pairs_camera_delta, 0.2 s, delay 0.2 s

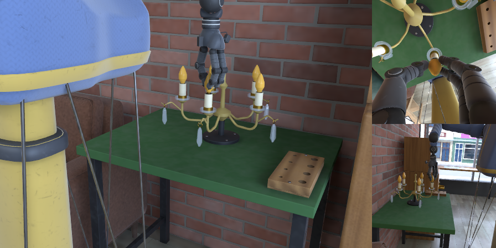R 79 -146 1272, -1 95 31, 54 27 -80, 21, tips 0 -23 176, 15 20 177, -15 23 178. Base. Camera 520, 2 -95 -32

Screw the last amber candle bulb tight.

position x=+1 y=+0 z=-1 rotation rx=-0.6 ry=+42.9 rz=+13.8 grip=-15 thumb thumb_x=+0 thumb_y=+8 thumb_z=-3 index index_x=+0 index_y=-5 index_z=-1 middle middle_x=+0 middle_y=-6 middle_z=-2 | base forward=+0 left=+0 turn_left=+0.0
